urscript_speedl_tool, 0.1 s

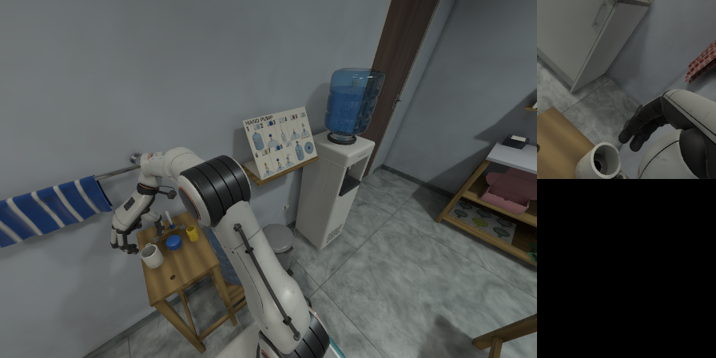R -453 580 402, -1 100 0, -68 0 -73, 68, tips 21 22 176, 33 111 178, 9 111 177, -14 57 94, -31 56 84. Base. Camera 698, 0 60 80, 100 0 0

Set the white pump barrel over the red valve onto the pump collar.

speedl(in_tool([0.015, 0.016, 0.025, 0.00, 0.00, 0.00]), a=5)
rq_move(126)
set_thumb([0.000, 0.000, 0.000])
set_index([0.000, 0.000, 0.000])
set_middle([0.000, 0.000, 0.000])
set_ring([0.000, 0.000, 0.000])
set_little([0.000, 0.000, 0.000])
set_base([0.000, 0.000, 0.00])
